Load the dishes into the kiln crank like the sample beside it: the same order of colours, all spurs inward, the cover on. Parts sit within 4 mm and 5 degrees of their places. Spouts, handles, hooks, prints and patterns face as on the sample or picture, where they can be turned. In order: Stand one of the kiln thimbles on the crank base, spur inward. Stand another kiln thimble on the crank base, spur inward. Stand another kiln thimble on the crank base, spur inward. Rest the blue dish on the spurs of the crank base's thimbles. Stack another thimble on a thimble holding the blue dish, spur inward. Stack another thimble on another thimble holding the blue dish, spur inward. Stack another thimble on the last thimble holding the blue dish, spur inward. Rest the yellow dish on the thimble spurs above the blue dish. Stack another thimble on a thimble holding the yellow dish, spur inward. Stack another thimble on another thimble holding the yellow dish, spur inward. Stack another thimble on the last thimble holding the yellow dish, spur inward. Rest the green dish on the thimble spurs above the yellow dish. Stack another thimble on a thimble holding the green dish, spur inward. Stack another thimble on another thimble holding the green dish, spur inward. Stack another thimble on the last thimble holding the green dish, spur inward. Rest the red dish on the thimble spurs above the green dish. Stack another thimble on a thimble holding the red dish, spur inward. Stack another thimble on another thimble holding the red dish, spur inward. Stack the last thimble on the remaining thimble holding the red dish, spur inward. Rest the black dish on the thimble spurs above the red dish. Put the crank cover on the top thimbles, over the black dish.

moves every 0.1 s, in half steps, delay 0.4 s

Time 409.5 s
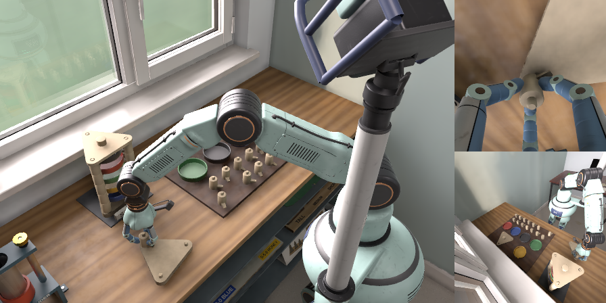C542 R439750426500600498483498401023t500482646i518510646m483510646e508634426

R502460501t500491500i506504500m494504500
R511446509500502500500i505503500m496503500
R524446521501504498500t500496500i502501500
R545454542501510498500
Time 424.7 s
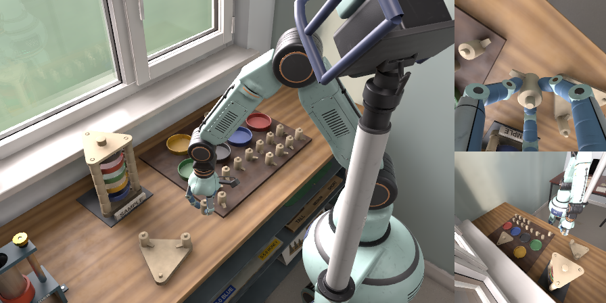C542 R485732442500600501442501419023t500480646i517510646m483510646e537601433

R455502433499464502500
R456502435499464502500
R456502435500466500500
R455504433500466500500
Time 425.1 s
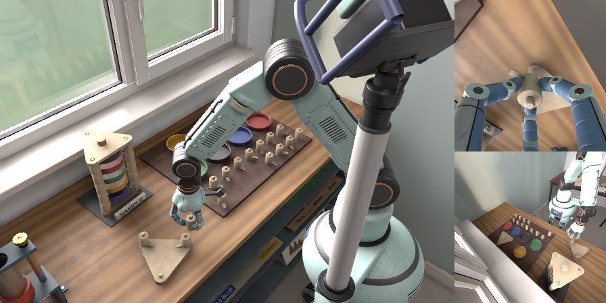C542 R475733427500600502466501406023t500480646i517510646m483510646e531604426

R456512435499468502500
R459518437499472502500
R469522454500484500500
R481524473500494500500
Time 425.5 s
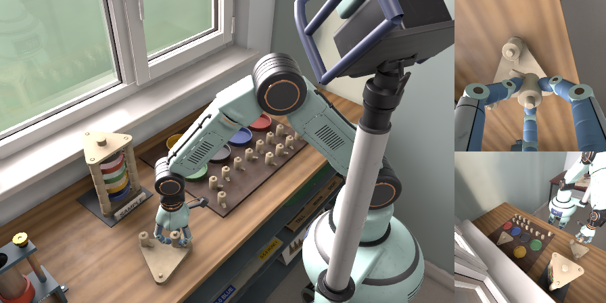C542 R465733412499600501493501400023t500480646i517510646m483510646e526609418

R494516489499498502500
R498506499
hold
hold
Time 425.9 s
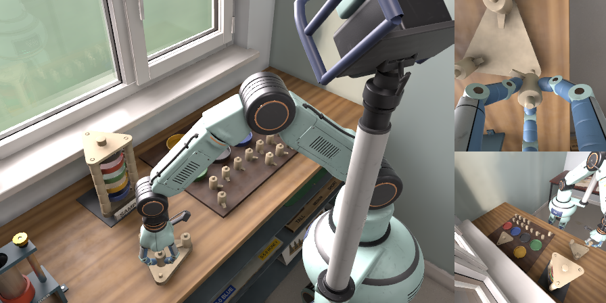C542 R456737399500600501513501401023t500480646i517510646m483510646e519616412

R500514500
R500528500
R499534502
R502534501499502502500
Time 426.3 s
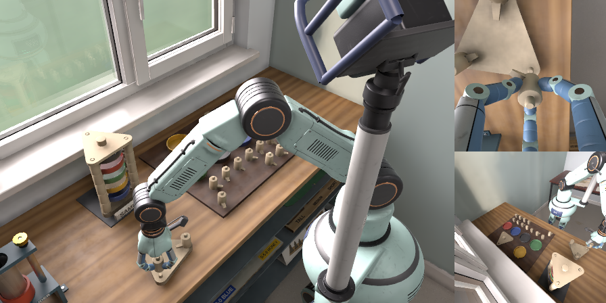C542 R455739398499600500514501401023t500480646i517510646m483510646e518618411

R502526501
R502520501
R500516500
R500514500
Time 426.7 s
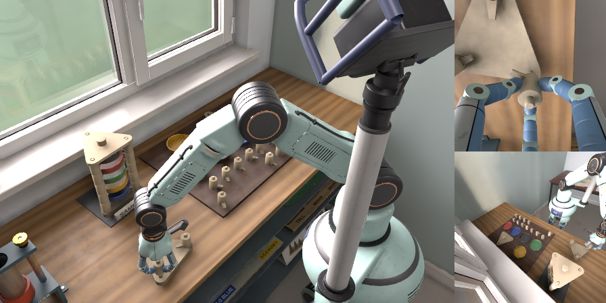C542 R455744398499600500513501401023t500480646i517510646m483510646e516621411

R500510500
Ri474482482
R500500500
hold
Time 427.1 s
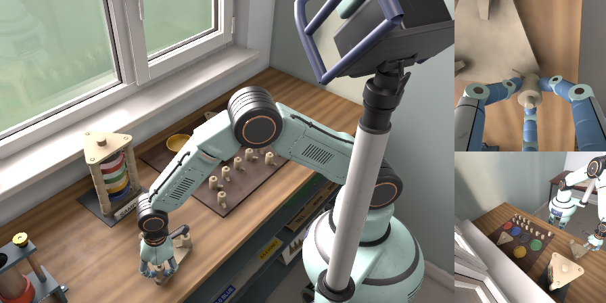C542 R455749398498600500512500401023t500480646i517510646m483510646e514623411

Rt500517492i480486488m521487487
R500502500t500506498i493495497m508495497
Rt500499500i501500500m499500500
Rt500497500i502502500m497502500
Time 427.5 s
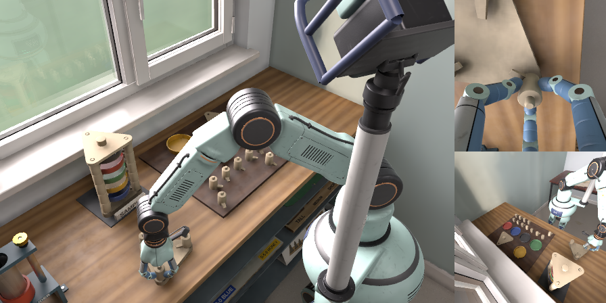C542 R455750398498600500512500401023t500480646i517510646m483510646e514624410

R500498500t500495500i504502500m496502500
R500480500t500493500i506503500m493504500
R500460503t500494500i506503500
R505446512t500484500i514508500m486508500
R510446528t500475500i522513500m478513500
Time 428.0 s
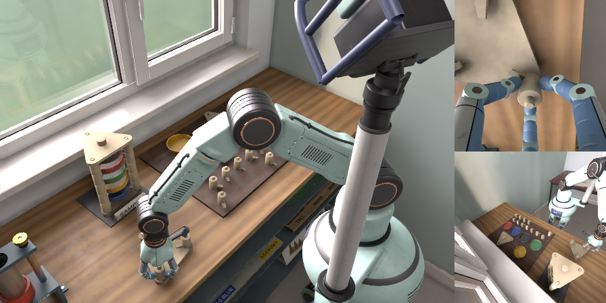C542 R455750398498600500513500401028t500478646i519511646m481511647e514624410

R521456555501502498500t500466500i530517500m471517500
R531468580t500471500i527515500m473515500
R536480596500504500500
R537490600500504500500
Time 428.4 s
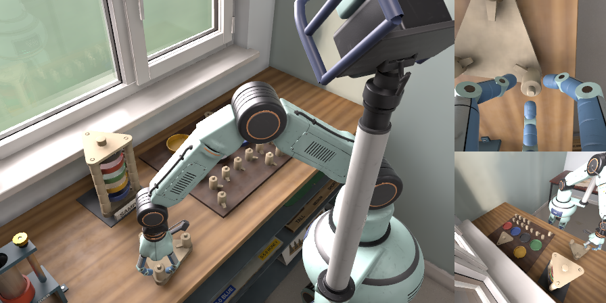C542 R455743399498600500513500401046t500468647i526515647m473515647e517619412

R538496602501504498500
R537500600501504498500
R539500601
R538498602501504498500
